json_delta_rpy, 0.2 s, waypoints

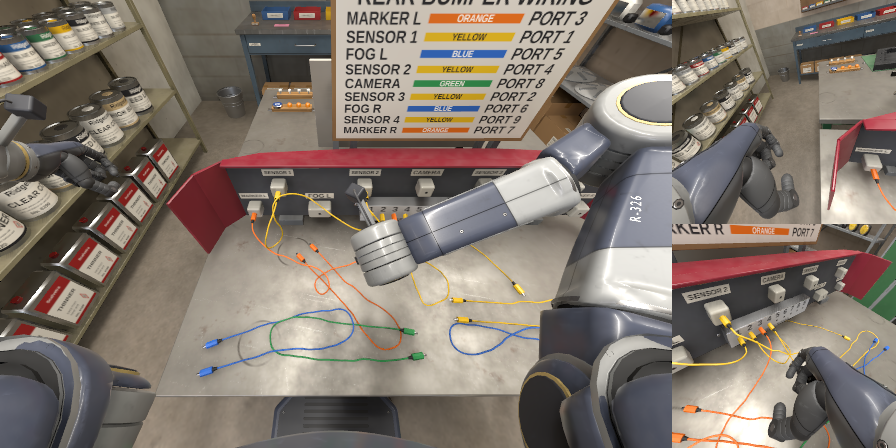R 379 -85 978, 25 32 -91, 48 -86 -17, 23, tips 16 20 107, 17 73 108, 6 44 74, -10 40 66, -21 39 59. L 473 446 1104, 19 -32 -93, -87 -50 0, 15, tips 18 -26 106, 17 -69 107, 6 -44 74, -10 -41 66, -22 -40 59. Base. Head 0 52. Camera 108 1 1435, 61 0 -79, 0 -100 0

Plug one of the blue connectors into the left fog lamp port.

{"right": {"position": {"x": -15.3, "y": 39.5, "z": -11.1}, "rotation": {"roll": -0.7, "pitch": -0.6, "yaw": 9.3}, "grip": 0.19, "thumb": {"thumb_x": -0.1, "thumb_y": 2.4, "thumb_z": 0.0}, "index": {"index_x": 0.0, "index_y": -5.0, "index_z": 0.0}, "middle": {"middle_x": -0.7, "middle_y": -0.2, "middle_z": -0.5}, "ring": {"ring_x": -0.1, "ring_y": -0.4, "ring_z": -0.5}, "little": {"little_x": 0.3, "little_y": 0.0, "little_z": 0.0}}, "left": {"position": {"x": 0.1, "y": 0.5, "z": -0.3}, "thumb": {"thumb_x": -0.1, "thumb_y": 0.1, "thumb_z": 0.0}, "index": {"index_x": -0.1, "index_y": -0.7, "index_z": 0.1}, "middle": {"middle_x": 0.0, "middle_y": 0.0, "middle_z": 0.1}, "ring": {"ring_x": -0.1, "ring_y": -0.1, "ring_z": -0.6}, "little": {"little_x": 0.4, "little_y": 0.0, "little_z": -0.2}}, "base": {"forward": 0.1, "left": 0.0, "turn_left": 0.0}, "head": {"pan": -0.2, "tilt": 0.0}}
